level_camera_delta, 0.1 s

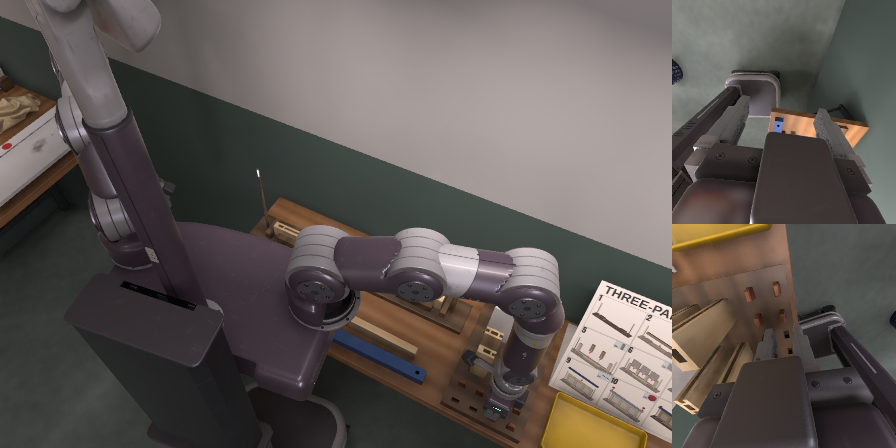R 327 1189 429, 0 100 0, -49 0 -87, 26. L -492 1072 890, 0 100 -1, 49 1 87, 94. Base. Camera 1276, -1 78 62, 100 2 0

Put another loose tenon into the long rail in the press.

R507516496500500499500 L500500500500500500500 B500500500
